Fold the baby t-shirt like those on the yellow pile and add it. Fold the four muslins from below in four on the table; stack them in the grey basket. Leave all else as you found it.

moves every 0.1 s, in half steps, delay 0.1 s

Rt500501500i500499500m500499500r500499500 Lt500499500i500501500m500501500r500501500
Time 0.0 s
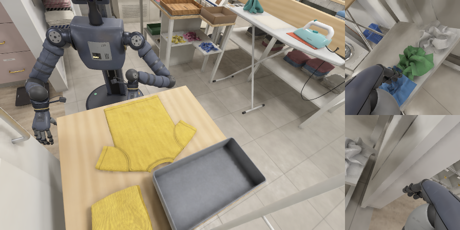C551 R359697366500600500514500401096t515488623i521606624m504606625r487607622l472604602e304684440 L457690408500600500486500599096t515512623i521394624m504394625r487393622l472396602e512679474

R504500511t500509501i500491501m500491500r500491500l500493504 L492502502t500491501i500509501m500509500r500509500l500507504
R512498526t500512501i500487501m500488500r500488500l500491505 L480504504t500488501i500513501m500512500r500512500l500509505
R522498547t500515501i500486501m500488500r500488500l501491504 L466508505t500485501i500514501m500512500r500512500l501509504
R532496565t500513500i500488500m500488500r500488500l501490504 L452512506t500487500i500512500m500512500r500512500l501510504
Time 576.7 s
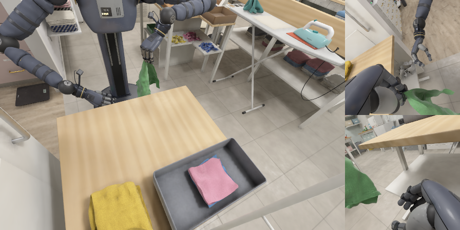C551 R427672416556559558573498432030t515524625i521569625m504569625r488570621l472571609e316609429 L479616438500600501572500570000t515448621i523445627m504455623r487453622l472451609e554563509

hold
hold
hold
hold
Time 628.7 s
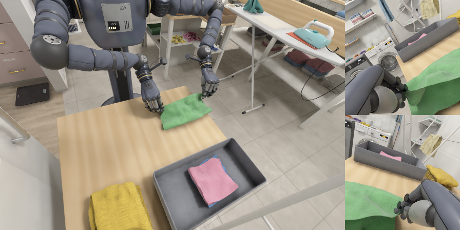C551 R500633370539589477519468407000t514555622i523549625m504548626r488547622l472549609e417570359 L553633398496590456467541585000t515446620i523445627m505461619r487453622l472451609e567571512

R491518514495498497500 L491516514494500499500
R495508507 L497508507
R498502502498500500500
L500500500
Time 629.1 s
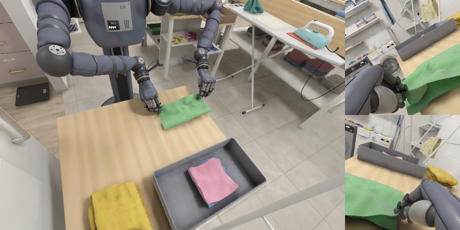C551 R498637373541587474519464409000t514555622i523549625m504548626r488547622l472549609e416576360 L552637401498588452467545583000t515446620i523445627m505461619r487453622l472451609e567570513

R500500500
hold
hold
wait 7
L502492498497502496500
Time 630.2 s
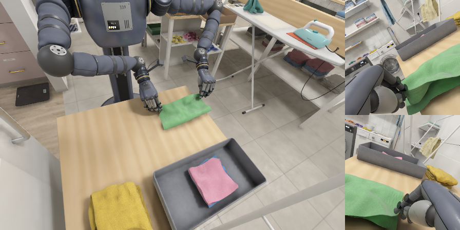C551 R498637373541587473519463409000t514555621i523549625m504548626r488547622l472549609e417576360 L552637401498588452467545583000t515446620i523445627m505461619r487453622l472451609e567570513

L505484493494506493500
R500498502 L508478488490512490500
L508476488485516487500
R498498502 L507480493485516487500
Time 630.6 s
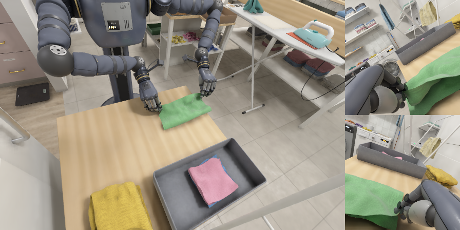C551 R498637373541587473519463409000t514555622i523549625m504548626r488547622l472549609e417576360 L553634399499586448473550583000t515446620i523445627m505461619r487453622l472451609e566570514

L505486495485516485500
R498498502 L502494500485514485500
L501502504485512485500
R499500504 L497504507482512483500
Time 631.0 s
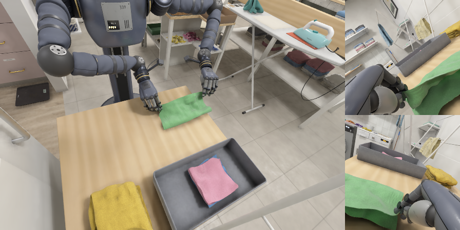C551 R498637374541587473519463409000t514555622i523549625m504548626r488547622l472549609e417576360 L554631398502579439489561579000t515446620i523445627m505461619r487453622l472451609e566570515

R499500504 L496506509482512483500
R499500504 L494508511487510486500
R499500504 L492508512490508490500
R497502505 L491514514494506493500
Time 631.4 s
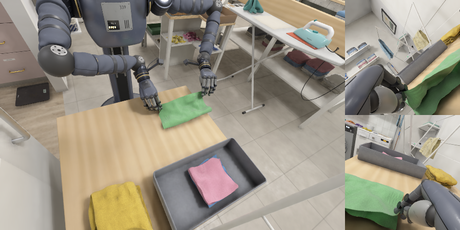C551 R497637374541587473519463409000t514555622i523549625m504548626r488547622l472549609e417577360 L553632400506571430502570571000t515446620i523445627m505461619r487453622l472451609e566571515

R497502507 L491518514
L492516512
R499502504 L494512509
L495506505
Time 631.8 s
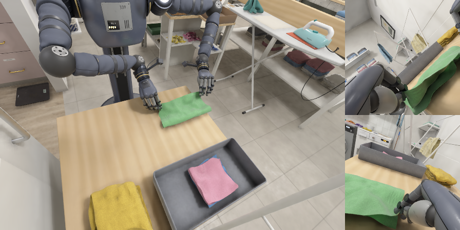C551 R497637376541587473519463409000t514555621i523549625m504548626r488547622l472549609e417577360 L552635402506569428506572570000t515446620i523445627m505461619r487453622l472451609e566571515

L498502502
hold
hold
L502494498
L503488495
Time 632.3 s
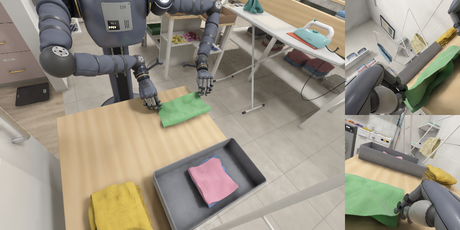C551 R497637376541587473519463409000t514555621i523549625m504548626r488547622l472549609e417578360 L551636403506569428506572570000t515446620i523445627m505461619r487453622l472451609e566572515

L504484491
L506480489
L509480484
L510484482
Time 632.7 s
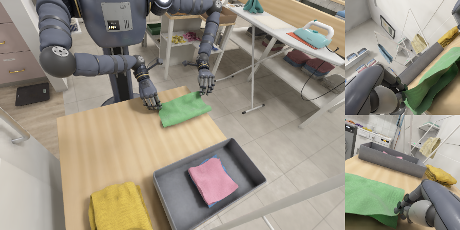C551 R497637376541587473519463409000t514555622i523549625m504548626r488547622l472549609e417578360 L552633401506569428506572570000t515446620i523445627m505461619r487453622l472451609e566571516

L510488478
L511488475
L509494482
L504502491
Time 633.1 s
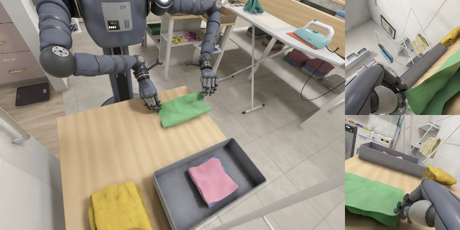C551 R497637376541587473519463409000t514555622i523549625m504548626r488547622l472549609e417578360 L555630397506569428506572570000t515446620i523445627m505461619r487453622l472451609e566572514

L500512500
L497520507
L496522509
L495518507
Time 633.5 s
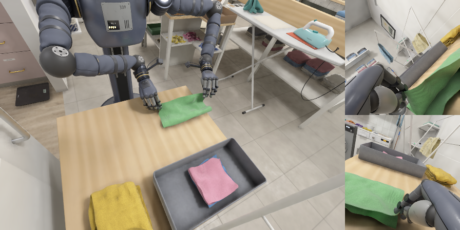C551 R497637376541587473519463409000t514555621i523549625m504548626r488547622l472549609e417578360 L555632396506569428506572570000t515446620i523445627m505461619r487453622l472451609e566573513

hold
hold
L500500500
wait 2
L499500504
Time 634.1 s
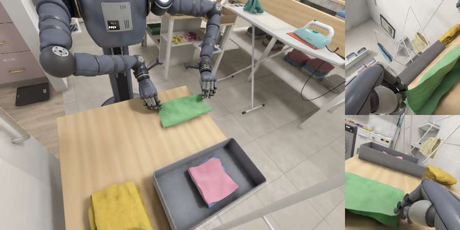C551 R497637376541587473519463409000t514555622i523549625m504548626r488547622l472549609e417578360 L554635397506569428506572570000t515446620i523445627m505461619r487453622l472451609e566574513

L495502507
L494504511
L493506514
L493508516
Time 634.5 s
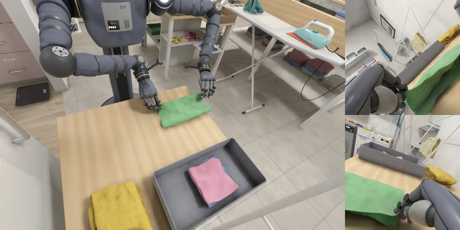C551 R497637376541587473519463409000t514555621i523549625m504548626r488547622l472549609e417578360 L554635399506569428506572570000t515446620i523445627m505461619r487453622l472451609e566573513

L493508516
L493510516
L491512514
L493512514
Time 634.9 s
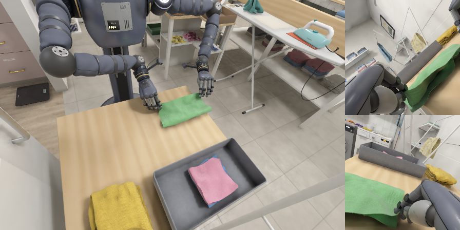C551 R497637376541587473519463409000t514555622i523549625m504548626r488547622l472549609e417578360 L552637402506569428506572570000t515446620i523445627m505461619r487453622l472451609e566573514

L492510512
L494508511
L495506507
hold
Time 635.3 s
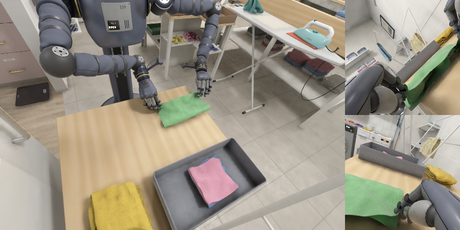C551 R497637376541587473519463409000t514555622i523549625m504548626r488547622l472549609e417578360 L551639405506569428506572570000t515446620i523445627m505461619r487453622l472451609e566573515

hold
L500500500
hold
L500498500
L502494498
L503488495
L504482491
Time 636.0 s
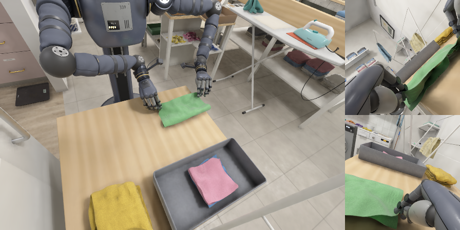C551 R497637376541587473519463409000t514555622i523549625m504548626r488547622l472549609e417578360 L551639405506569428506572570000t515446620i523445627m505461619r487453622l472451609e566573515

L505476487
L507476484
L509478482
L512480477
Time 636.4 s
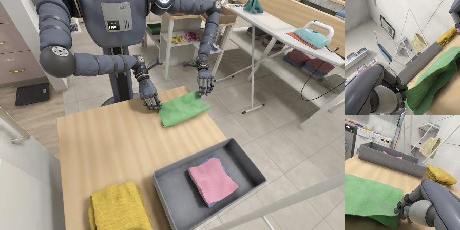C551 R497637376541587473519463409000t514555622i523549625m504548626r488547622l472549609e417578360 L552635402506569428506572570000t515446620i523445627m505461619r487453622l472451609e566571515

L513482473
L513484473
L513486475
L509492482
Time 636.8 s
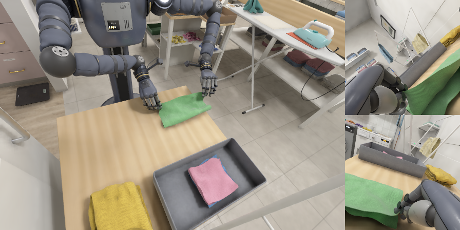C551 R497637376541587473519463409000t514555622i523549625m504548626r488547622l472549609e417578360 L555631397506569428506572570000t515446620i523445627m505461619r487453622l472451609e566572514

hold
L500510500
L497522507
L496526509
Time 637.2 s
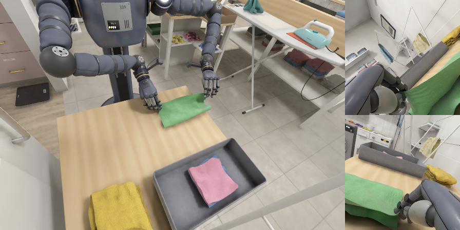C551 R497637376541587473519463409000t514555622i523549625m504548626r488547622l472549609e417578360 L556631395506569428506572570000t515446620i523445627m505461619r487453622l472451609e566573512

L495520507
L497512505
L498504502
hold
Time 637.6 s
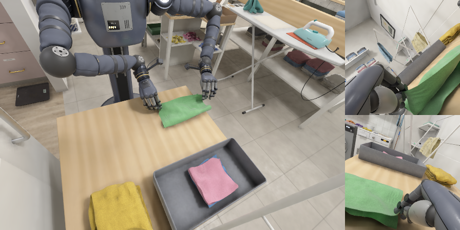C551 R497637376541587473519463409000t514555622i523549625m504548626r488547622l472549609e417578360 L555635396506569428506572570000t515446620i523445627m505461619r487453622l472451609e566575512

hold
R496500503t506527484i496480490m501490494r500502500l500502500 L499498504t505478486i495523489m500499501r500498500l500499500
R495500505t504505495i498494496m500505499r499511501l499509501 L498498509t502497497i497509495m500489504r499489501l499493501
R493500506t501479502i499513500m499516499r500516501l499519501 L496500511t500522504i498493499m499474506r500485501l499482501
R493500506t501473503i500520501m500520500r500517500l500520500 L496500509t501527505i497490499m500474507r500482501l500481500
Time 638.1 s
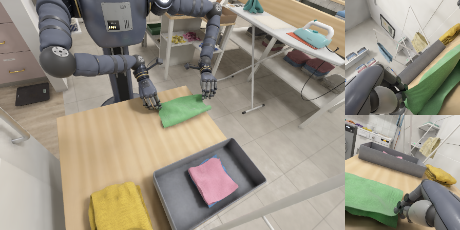C551 R497637376541587473519463409000t515555622i523549625m506548626r488548621l472550609e417578360 L555635397506569428506572570000t515445620i524446626m505461619r487452622l472450609e566574513

R493500506t502469504i498522501m500516501r501510499l501512499 L496500509t501536506i498484500m499477507r501490499
R493500507t502458507i498523502m500514503r500508499l501506499 L498500511t499525503i498489500m499485503r500492499l501493499
R493500507t501477502i497509500 L498500511t499508500i500495500
R493500507t499495501i499500500e502496500 L498500511t499499500r500497500
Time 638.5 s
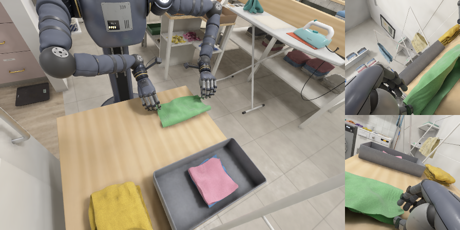C551 R495637378541587473519463409027t516527624i521571625m504567625r488567621l472571609e417578360 L554635399506569428506572570030t516478625i521430626m504435625r487433622l472430610e566573514

R493500506t499505500i500496500 L496500509t500496500i500501500
R493498506t499506500i501496500 L496500509i500501500
R493496506496496503500t500504500 L495500513503496505500
R491492506493490506500 L493500516506494511500
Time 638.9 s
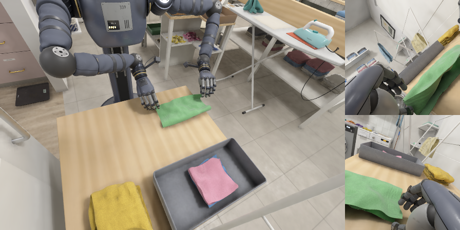C551 R494637379541587473519463409032t515522624i521570625m504569625r487570621l472572609e417578360 L554635401506569428506572570031t515476625i521430626m504431626r487430622l472428609e566572515

R489488506490484510500e491486494 L490498522509492514500
R487484507486480511500e482492491 L490498529512488518500
R489482504484478511500e484488493 L492498528515488521500
R491482504484478511500e484486493 L495498524517488521500
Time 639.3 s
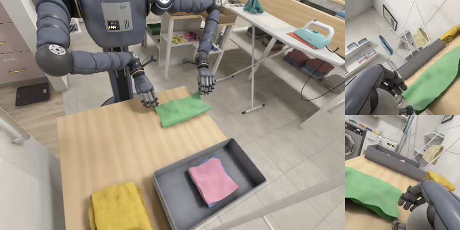C551 R491635380538588471531458415030t515524624i521569625m504569625r487570621l472572609e415576359 L552635406503574433494567574030t515476625i521431626m504431626r487430622l472428609e565568518

R495482503484480510500e482494493 L501496516517492515500
R498482502485480507500e482492493 L505494513518500510500
R502484500486480503500e486480493 L511488514522508506500
R504482499485480499500 L517482513524512499500
